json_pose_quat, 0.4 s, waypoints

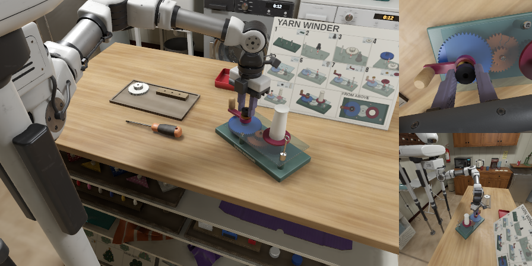R 694 -288 919, 0 0 -100, -43 -90 0, 28. Base. Camera -60 -451 1470, 71 29 -64, 37 -93 -1
{"arm": {"position": [0.694, -0.288, 0.919], "rotation": [0.001, 0.976, -0.220, 0.000], "gripper": 0.028}, "base": [0.000, 0.000, 0.000]}

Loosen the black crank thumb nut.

{"arm": {"rotation": [-0.001, 0.964, 0.266, 0.001], "gripper": 0.020}}
